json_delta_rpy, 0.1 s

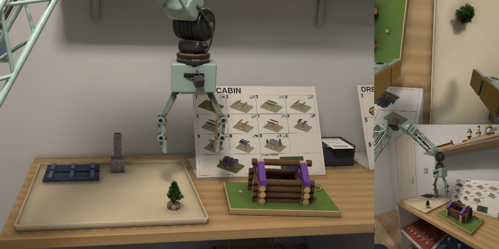R 600 -521 957, 3 -2 -100, 11 99 -1, 132. Base. Camera -664 -278 1355, 95 -17 -25, -17 -98 3

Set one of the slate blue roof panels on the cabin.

{"arm": {"position": {"x": 8.0, "y": 22.2, "z": -1.5}, "rotation": {"roll": -0.2, "pitch": -0.3, "yaw": 0.4}, "grip": 0.54}}
